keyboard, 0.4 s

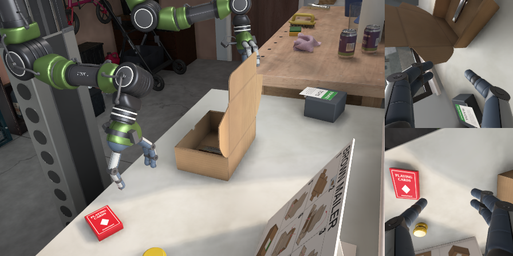R -187 509 699, 9 100 0, 63 -6 77, 84, tips 0 -51 145, 12 50 147, -12 50 147. L 171 406 1108, 11 61 -78, -8 79 61, 60, tips 0 39 146, 12 -38 147, -12 -38 147. Base. Camera 607, -4 49 87, 100 8 0

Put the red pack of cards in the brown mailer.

R> a62 f21 s62 i1 e9 j4
